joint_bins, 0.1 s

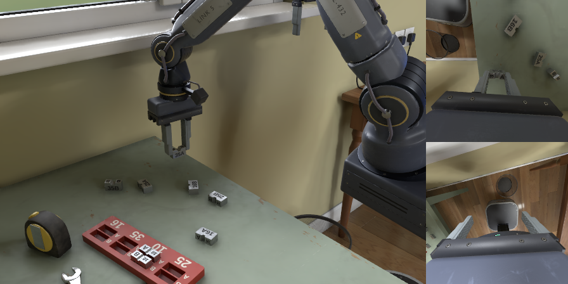R joints -41 37 -2 73 -14 84 43, 444 41 255, 0 0 -100, 0 -100 0, 110. L joints 24 24 -21 95 -8 49 -35, 373 508 54, 0 0 -100, -5 100 0, 34. Torso joints 463. Camera -364 880 474, 76 -48 -45, -54 -84 -1

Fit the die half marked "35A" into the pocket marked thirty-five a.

128 128 128 128 128 128 128 255 136 124 131 127 128 131 106 56 128
